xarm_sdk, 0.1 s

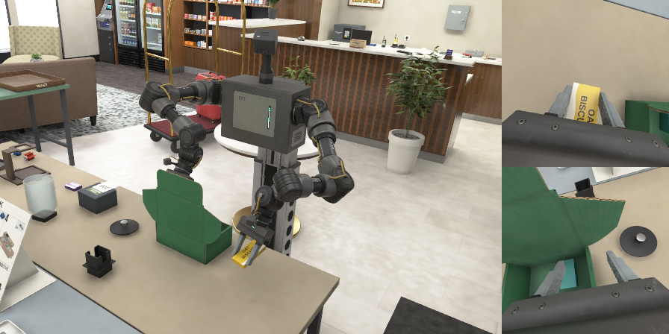R 603 -66 146, 67 1 -74, 1 -100 0, 76. L 670 323 110, 47 -14 -87, -13 -99 9, 49. Base. Camera 1590 909 904, -78 -48 -40, -55 84 5
right.set_servo_cartesian([603.5, -66.2, 146.1, -179.6, -41.9, 0.5])
right.set_gripper_position(591)
left.set_servo_cartesian([670.3, 323.2, 110.1, 174.2, -28.6, -4.9])
left.set_gripper_position(377)
base.move(0.0, 0.0, 0.0)

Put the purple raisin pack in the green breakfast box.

right.set_servo_cartesian([597.1, -127.7, 152.2, -179.9, -41.7, 0.6])
left.set_servo_cartesian([625.1, 288.1, 116.7, 170.3, -29.7, -0.8])
left.set_gripper_position(295)
